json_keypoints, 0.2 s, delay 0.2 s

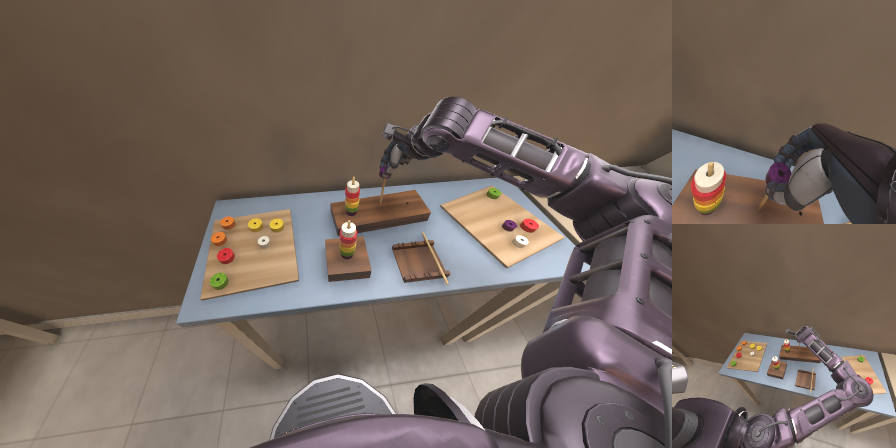R 545 -229 1029, 13 29 -95, 94 -33 3, 21, tips 13 22 104, 20 55 105, 6 56 105, -8 35 50, -18 34 45. Base. Camera 127 -18 1354, 64 -13 -76, -20 -98 0
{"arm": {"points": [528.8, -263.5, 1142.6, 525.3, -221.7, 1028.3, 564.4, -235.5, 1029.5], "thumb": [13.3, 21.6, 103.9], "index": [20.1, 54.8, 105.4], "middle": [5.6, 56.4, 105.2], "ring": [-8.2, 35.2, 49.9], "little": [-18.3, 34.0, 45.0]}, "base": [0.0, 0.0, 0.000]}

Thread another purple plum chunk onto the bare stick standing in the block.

{"arm": {"points": [529.9, -266.3, 1079.7, 533.3, -226.8, 965.7, 558.6, -235.8, 966.5], "thumb": [13.4, 27.2, 103.0], "index": [20.0, 52.2, 104.7], "middle": [5.1, 52.9, 104.1], "ring": [-8.2, 35.3, 49.8], "little": [-17.9, 34.0, 45.4]}, "base": [-0.1, 0.0, 0.000]}
